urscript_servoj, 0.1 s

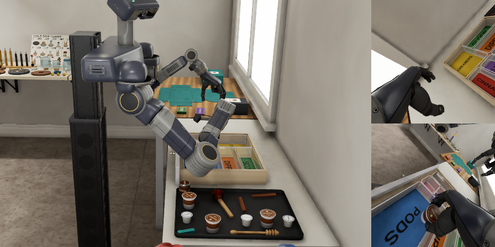R joints 15 53 -73 92 75 -76 -38, 359 88 860, 0 0 -100, -27 96 0, 36, tips 15 21 124, 24 71 125, 6 72 125, -11 42 56, -22 42 51. L joints 93 62 -58 106 77 -90 -15, 397 422 982, 0 0 -100, -97 26 0, 70, tips 15 -4 124, 24 -89 126, 6 -89 125, -10 -40 66, -21 -39 60. Torso joints 541. Base. Camera 211 -1525 1531, 3 94 -33, 100 -2 2
servoj([0.2553, 0.9298, -1.2707, 1.6127, 1.3171, -1.3246, -0.6707]) # right
rq_move(159) # right
set_thumb([0.015, 0.021, 0.124]) # right
set_index([0.024, 0.071, 0.125]) # right
set_middle([0.006, 0.072, 0.125]) # right
set_ring([-0.011, 0.042, 0.056]) # right
set_little([-0.022, 0.042, 0.051]) # right
servoj([1.6288, 1.0786, -1.0131, 1.8477, 1.3479, -1.5630, -0.2596]) # left
rq_move(68) # left
set_thumb([0.015, -0.004, 0.124]) # left
set_index([0.024, -0.089, 0.126]) # left
set_middle([0.006, -0.089, 0.125]) # left
set_ring([-0.010, -0.040, 0.066]) # left
set_little([-0.021, -0.039, 0.060]) # left
set_torso([0.541])
set_base([0.000, 0.000, 0.0000])

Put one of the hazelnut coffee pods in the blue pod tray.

servoj([0.2720, 0.8740, -1.3015, 1.5840, 1.2809, -1.2855, -0.7216]) # right
rq_move(199) # right
set_thumb([0.016, 0.030, 0.122]) # right
set_index([0.023, 0.066, 0.124]) # right
set_middle([0.006, 0.067, 0.123]) # right
set_ring([-0.010, 0.042, 0.056]) # right
set_little([-0.021, 0.041, 0.051]) # right
rq_move(67) # left
set_middle([0.006, -0.090, 0.125]) # left
set_base([0.000, 0.000, 0.0001])
